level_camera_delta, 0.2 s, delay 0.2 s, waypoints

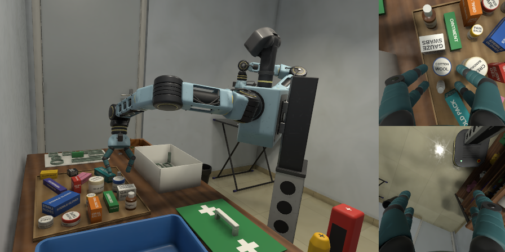R 320 111 1481, 0 100 0, -47 0 -88, 112, tips 19 -66 131, 19 66 131, -19 66 131, -19 -66 131. L -239 356 857, 12 92 -36, -95 0 -31, 51, tips 19 34 131, 19 -33 131, -19 -34 131, -19 34 131. Base. Camera 439, 2 19 98, 100 -8 0

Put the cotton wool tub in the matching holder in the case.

R500500500 L501527498501501500499t500500500i500500500m500500500r500500500 B500500500
